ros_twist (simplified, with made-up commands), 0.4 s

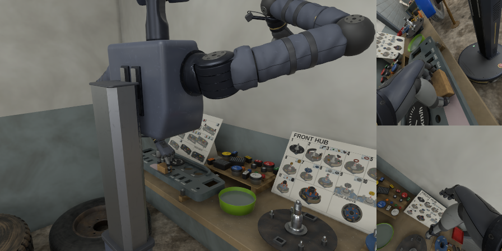R 490 -167 1438, 0 0 -100, 100 0 0, 96, tips 15 -12 123, 21 106 124, 4 106 125, -13 107 122, -28 104 102. L 287 319 927, 0 1 -100, 6 100 1, 43, tips 15 -7 124, 14 -85 125, 6 -45 63, -10 -43 56, -22 -42 51. Base. Camera -459 -682 1492, 65 71 -27, 73 -68 -3

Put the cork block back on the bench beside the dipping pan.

right_twist: {linear: {x: 0.000, y: 0.000, z: 0.000}, angular: {x: 0.00, y: 0.00, z: 0.00}}
right_gripper: {position: 0.096}
right_thumb: {thumb_x: 0.000, thumb_y: 0.000, thumb_z: 0.000}
right_index: {index_x: 0.000, index_y: 0.000, index_z: 0.000}
right_middle: {middle_x: 0.000, middle_y: 0.000, middle_z: 0.000}
right_ring: {ring_x: 0.000, ring_y: 0.000, ring_z: 0.000}
right_little: {little_x: 0.000, little_y: 0.000, little_z: 0.000}
left_twist: {linear: {x: 0.010, y: 0.156, z: 0.000}, angular: {x: 0.00, y: 0.00, z: 0.00}}
left_gripper: {position: 0.028}
left_thumb: {thumb_x: 0.000, thumb_y: -0.010, thumb_z: -0.002}
left_index: {index_x: 0.002, index_y: 0.020, index_z: -0.007}
left_middle: {middle_x: 0.000, middle_y: 0.000, middle_z: 0.000}
left_ring: {ring_x: 0.000, ring_y: 0.000, ring_z: 0.000}
left_little: {little_x: 0.000, little_y: 0.000, little_z: 0.000}
cmd_vel: {linear: {x: 0.000, y: 0.000}, angular: {z: 0.000}}
